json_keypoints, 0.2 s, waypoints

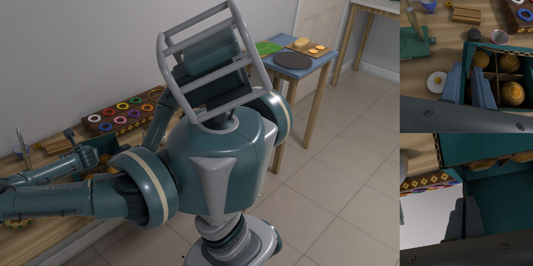R 496 1 105, 91 -15 -38, 16 99 -3, 2. L 496 166 163, 78 -18 -61, -28 -95 -9, 16. Base. Camera -449 540 980, 57 -57 -59, -69 -72 4
{"right": {"points": [386.2, 19.9, 150.8, 494.0, -9.6, 105.8, 497.4, 12.2, 105.2]}, "left": {"points": [402.5, 187.3, 236.1, 490.4, 149.1, 161.7, 500.6, 183.4, 164.8]}, "base": [0.0, 0.0, 0.000]}

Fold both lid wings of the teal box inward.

{"right": {"points": [386.1, 19.5, 150.4, 493.9, -8.8, 104.6, 497.0, 10.9, 104.2]}, "left": {"points": [407.1, 213.2, 263.8, 483.3, 170.7, 179.4, 498.7, 202.6, 184.9]}, "base": [0.0, -0.1, 0.000]}
